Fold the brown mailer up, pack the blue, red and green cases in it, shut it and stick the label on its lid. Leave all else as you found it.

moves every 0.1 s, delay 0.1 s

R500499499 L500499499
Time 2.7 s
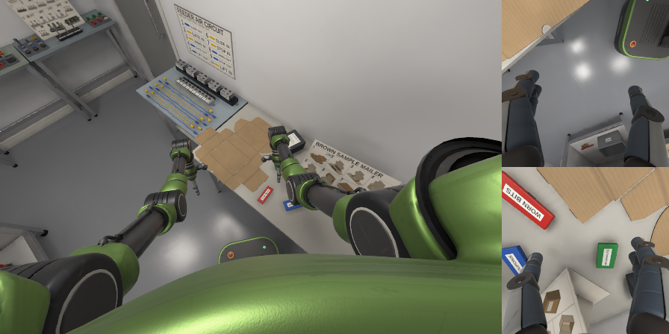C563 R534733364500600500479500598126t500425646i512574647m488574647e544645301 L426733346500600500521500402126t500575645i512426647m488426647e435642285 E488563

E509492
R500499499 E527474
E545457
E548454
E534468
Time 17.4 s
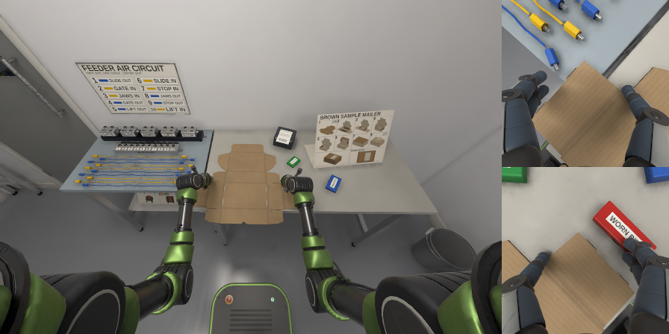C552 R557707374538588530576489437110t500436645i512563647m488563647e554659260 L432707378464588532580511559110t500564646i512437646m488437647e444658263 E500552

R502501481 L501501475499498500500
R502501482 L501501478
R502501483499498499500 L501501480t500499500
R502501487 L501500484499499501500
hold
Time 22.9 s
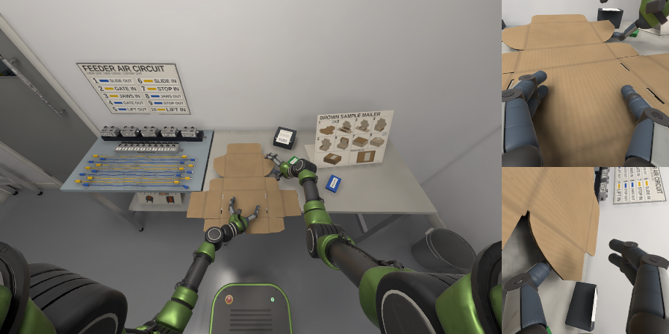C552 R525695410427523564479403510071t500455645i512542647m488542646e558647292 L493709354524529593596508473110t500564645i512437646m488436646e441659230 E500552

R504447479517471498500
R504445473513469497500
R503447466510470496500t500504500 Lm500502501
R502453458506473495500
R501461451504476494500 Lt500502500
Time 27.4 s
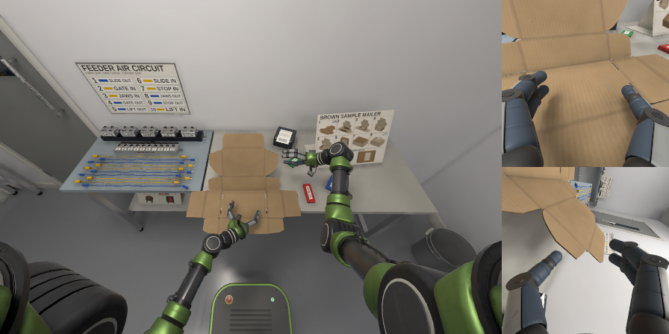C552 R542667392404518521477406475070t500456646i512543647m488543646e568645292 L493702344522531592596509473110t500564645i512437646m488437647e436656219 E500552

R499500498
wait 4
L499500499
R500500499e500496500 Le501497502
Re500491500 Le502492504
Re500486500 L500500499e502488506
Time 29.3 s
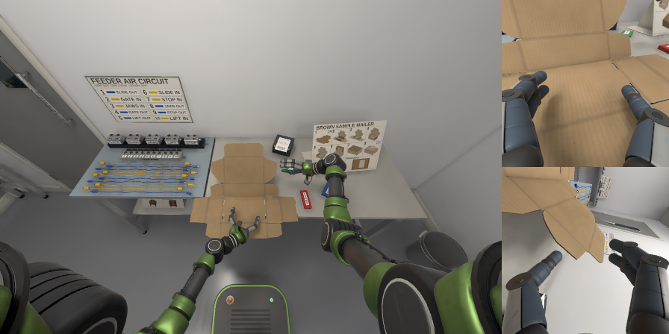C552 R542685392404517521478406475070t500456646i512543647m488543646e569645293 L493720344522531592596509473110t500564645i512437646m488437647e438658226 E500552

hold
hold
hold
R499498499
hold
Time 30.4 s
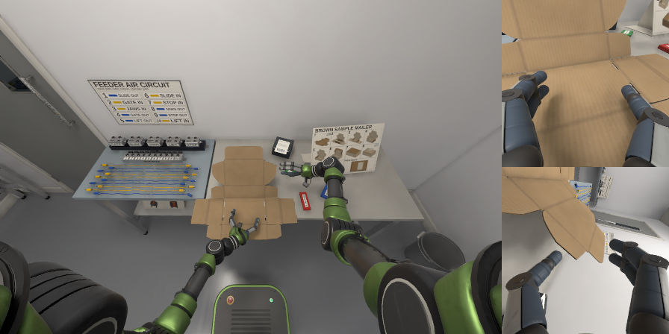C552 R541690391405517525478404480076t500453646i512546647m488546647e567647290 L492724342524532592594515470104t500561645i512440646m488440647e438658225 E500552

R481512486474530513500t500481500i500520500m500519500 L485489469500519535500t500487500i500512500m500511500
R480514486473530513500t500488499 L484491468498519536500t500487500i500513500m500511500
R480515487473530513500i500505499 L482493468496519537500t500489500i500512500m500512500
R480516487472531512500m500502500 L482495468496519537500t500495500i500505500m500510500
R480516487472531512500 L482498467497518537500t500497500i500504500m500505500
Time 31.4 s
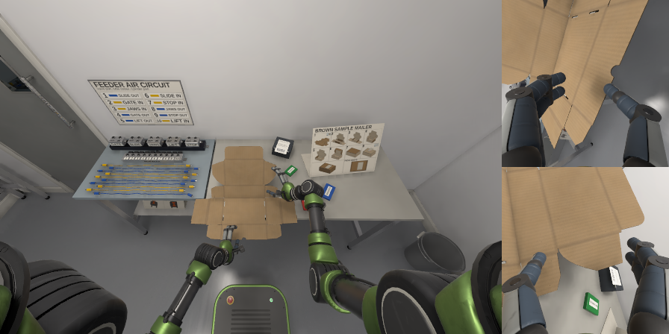C552 R526702382445533577528421554121t500431645i512568646m488568647e556658262 L480723318521559578516576437056t500536645i512464646m488463647e427652212 E500552

R481516484472532511500 L490523505507507521500
R481516483472532511500 L495518519505504512500
R481516483473532511500 L498511527
R481516482473532511500 L499504524
R480515482474532511500
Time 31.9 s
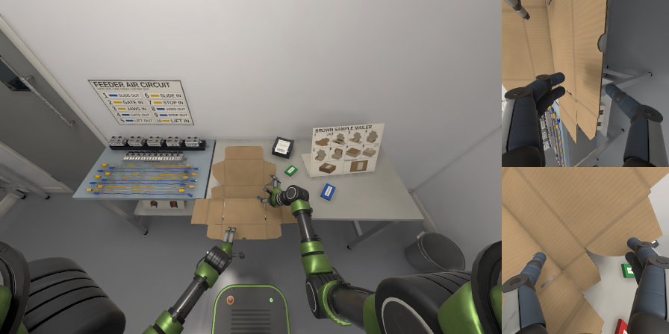C552 R520709376471556578561448560121t500431645i512568646m488568647e554659258 L476730321514557581491582443060t500539645i512462646m488462647e428654217 E500552

R479515481474532511500
R478514480474532511500
R478514480475533511500
R478515480475534511500
R479516480476534511500
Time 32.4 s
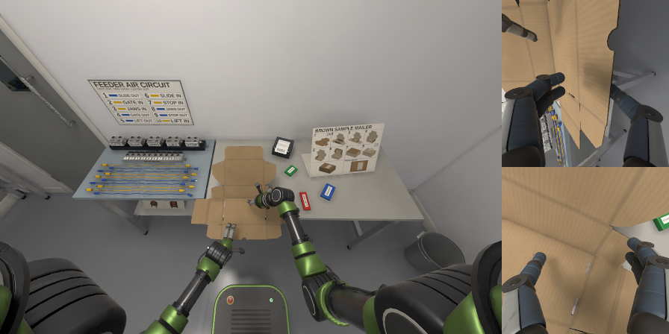C552 R512716369494579561590478538121t500431645i512568646m488568647e552659258 L476730325514557581491582443060t500539645i512462646m488462647e431655219 E500552

R481518481477533510500
R486525485483524507500
R492531490490515504500
R497532494
R499526497
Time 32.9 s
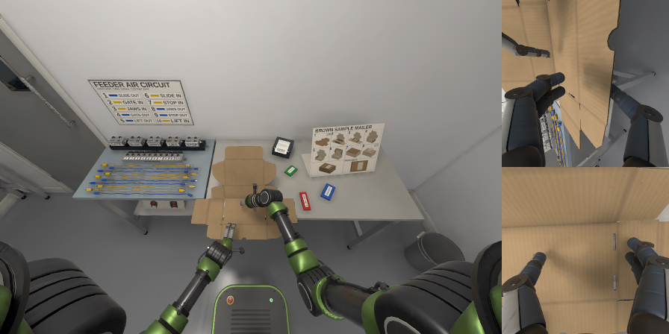C552 R505727362504593536600495502121t500431645i512568646m488568647e549658262 L476730325514557581491582443060t500539645i512462646m488462647e431655219 E500552

R500516499
R501509498500500500500 L501497499
R501509498m500499500 L501486501501503500500
L501473503501507500500
Rm500498500 L500464507502510500500
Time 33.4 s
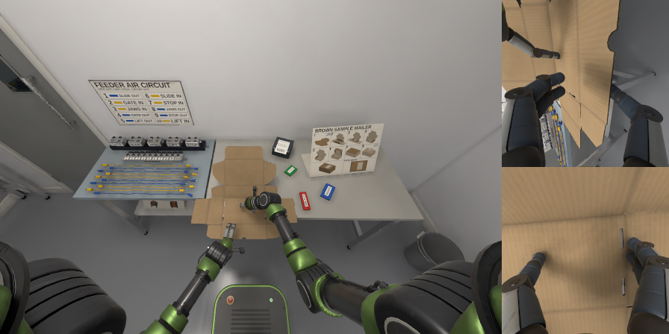C552 R504730363503593536600497501121t500431645i512568646m488569646e548658264 L476729326514557581491582444060t500539645i512462646m488462647e431655219 E500552

Rt500501501 L501461512502511499500
Rm500497501 L500463520503510499500t500497500
L500467527502509499500t500495500
L500474534501506500500t500493500
Rm500496502 L501482540498503501500t500492500
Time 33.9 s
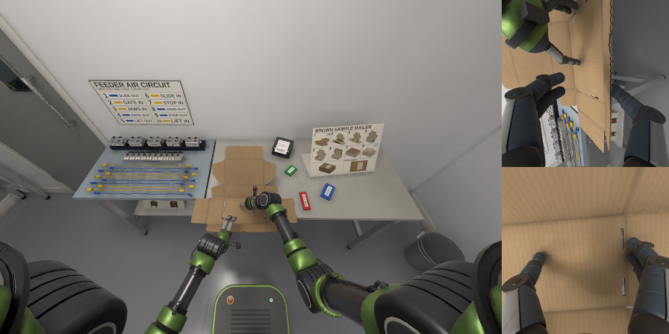C552 R504730363502593536600497500121t500431646i512568646m488570645e549658264 L477715331526555579484584448065t500544646i512462646m488462647e434655217 E500552

L502492543493501503500t500491500
L502501545488500505500t500491500
Rt500501500m500495502 L502509544485500506500t500491499
L502514541485500506500t500492499
L502512530489500504500
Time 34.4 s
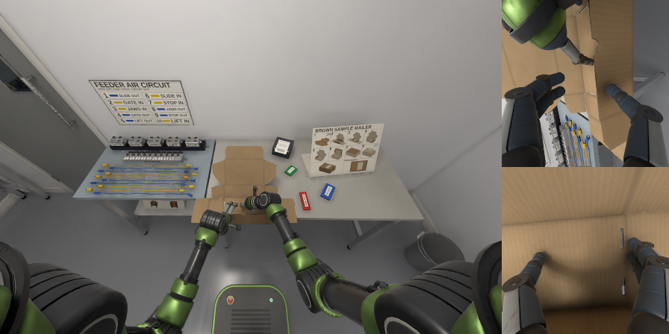C552 R504730363503593536600497500121t500431646i512568646m488569646e549658264 L477712346526564572479577439061t500540646i512462646m488462647e442659234 E500552

Rm500495502
hold
Rt500502501m500494503 L500501501t500498500
L500496491505500499500t500499501
L499491480510500497500
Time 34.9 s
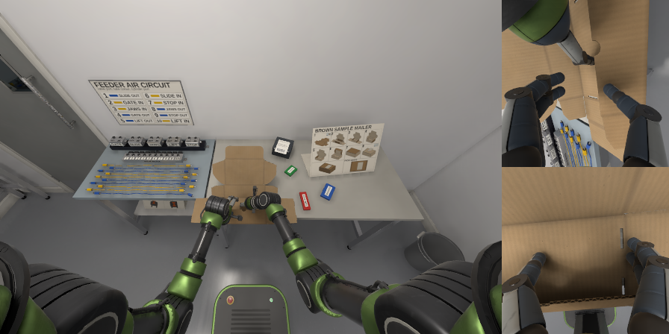C552 R504730363503593536600497500121t500430645i512568646m488569646e548658264 L477715353524572565476569432057t500536645i512462646m488462647e445660246 E500552

L499489469513500495500t500500501
Rm500493502 L499490463514500495500t500502500
L499495460513500495500t500503500
L500500460511500496500t500503500
L500507461t500503500
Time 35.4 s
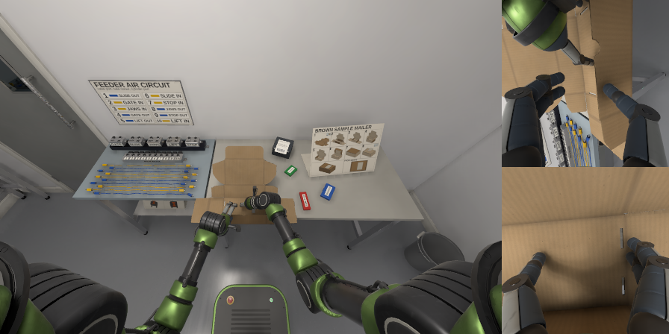C552 R504730363503593536600496500121t500430645i512568646m488569647e548658264 L477711342527560576480580444057t500536646i512462646m488462647e440658228 E500552

Rm500493501 L500510464504500499500
Rm500492501 L500509474
hold
Rt500503501
L500501499
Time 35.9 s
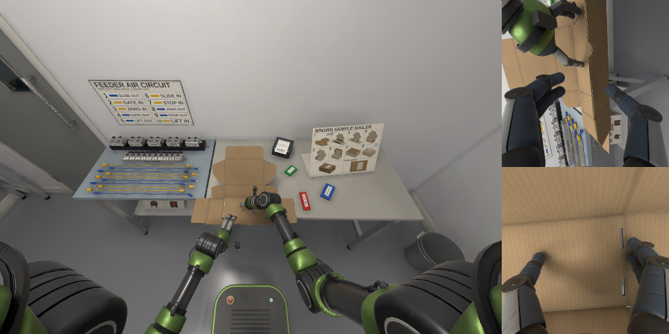C552 R504730363503593536600497500122t500430645i512568646m488569646e548658264 L477713329528554579482584449060t500539646i512462646m488462647e433654215 E500552

hold
Rm500491503
hold
Rt500504501
L501501502
Rm500490503
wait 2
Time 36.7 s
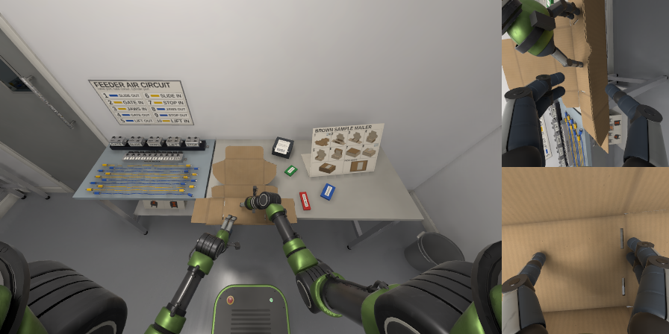C552 R504730362503593536600497500121t500430645i512568646m488569646e548658264 L477714329528554579482584449060t500539646i512462646m488462647e433655215 E500552

Rt500504502m500489504
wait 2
L490501499494489494500t500508500i500492500m500492500
Rm500489503 L480502497489478489500t500517500i500483500m500483500
Rt500505501 L471502497484469485500t500524500i500476500m500476500
L468503498482466485500t500526500i500476500m500478500
L466503500482465485500t500518500i500483500m500483500
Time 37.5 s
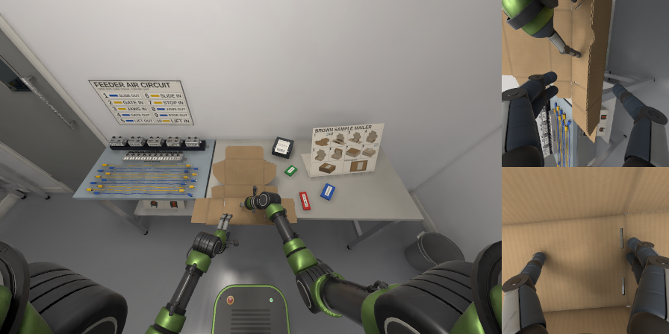C552 R504730363503593536600497500121t500430645i512568646m488569647e548658264 L470714328516561578505578438099t500559646i512443647m488443647e436655215 E500552

Rm500488502 L465503500482464485500t500512499i500488499m500487499
Rt500505502 L464503500482464485500
L464502500482464485500i500496500
Rm500487503 L463502499483464485500
L462502499484464485500
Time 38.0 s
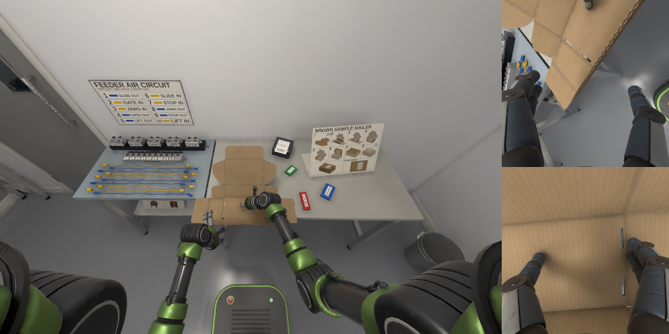C552 R504730362503593536600497500122t500430645i512568646m488569646e548658264 L457716328497577564549557434126t500575645i512426646m488426646e442656218 E500552

Rt500506502 L462503498485464485500
L462503498485464484500
L463503497486463484500
Rm500487504 L463502497488463483500
L463502496489463483500
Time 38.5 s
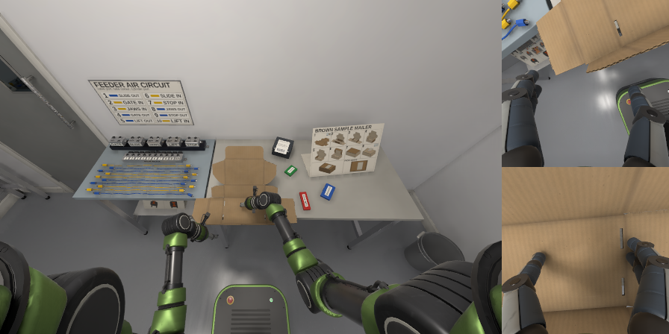C552 R504730362503593536600497500121t500430645i512568646m488569646e548658264 L439717326489591539590526465126t500575645i512426647m488426646e449658228 E500552

Rt500507502m500486504 L466503499491465483500
L478508514494475488500
L491513533497486494500
L505513549498495498500
L514510555498498500500
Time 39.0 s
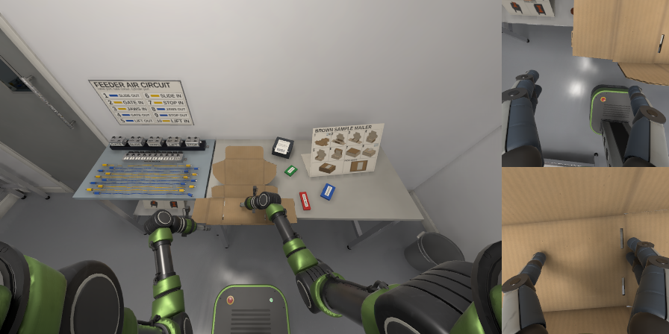C552 R504730363503593536600497500121t500431645i512568646m488569646e549658264 L430720329493596526600507498126t500575645i512426647m488426646e449660236 E500552

Rm500485503 L528507550496499500500
L540507538494499500500
L551508519493500500500
Rm500484504 L555510501494500500500
L552511481495500500500t500502500
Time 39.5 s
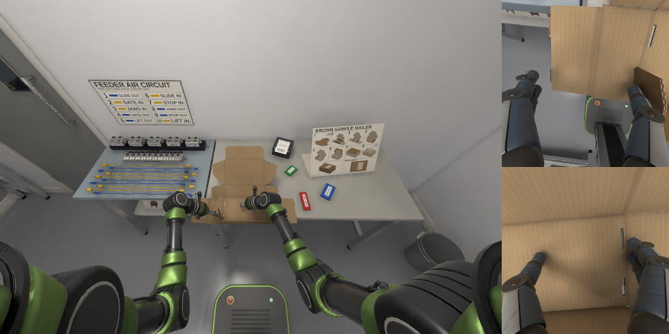C552 R504730362503593536600497500121t500431645i512568646m488569646e549658263 L441724347493598520600507500126t500574646i512426647m488426646e444660252 E500552

L543511471496500500500
Rm500483504 L518505485499500499500
L492497508501500499500t500502499
L472491527503500499500
L462489534503500500500
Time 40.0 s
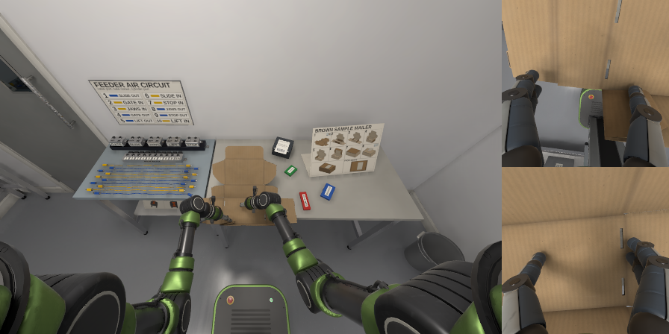C552 R504730363503593536600497500121t500430645i512568646m488569646e548658264 L454727342493599515600507500126t500576646i512426647m488426646e444660248 E500552

Rt500507502 L456489530503500500500
Rm500483504 L452489524503500500500t500499500
Rt500508502 L452489522
L454490525
Rm500482504 L459491533500500501500
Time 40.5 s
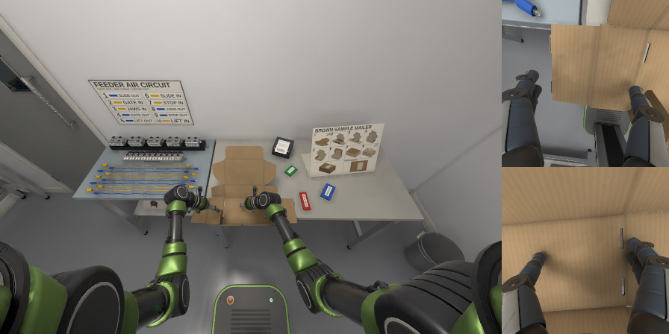C552 R504730362503593536600497500121t500430645i512568646m488569646e548658263 L437722353494598520600506500126t500576645i512426647m488426646e442659259 E500552

Rt500508503 L464492540499500501500
L471492546498500501500
L477494549497500500500
L485496552496500500500
L493499554495500500500
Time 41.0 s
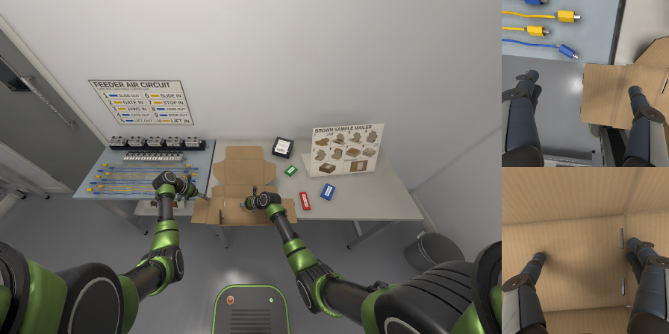C552 R504730362503593536600497500121t500431646i512568646m488569646e549658263 L422719369494598518600507500126t500575645i512426647m488426646e434653278 E500552

Rm500481504 L499500555495500501500
L502500552495499501500
Rt500508502 L517501537
L534502517
L536504491503500500500
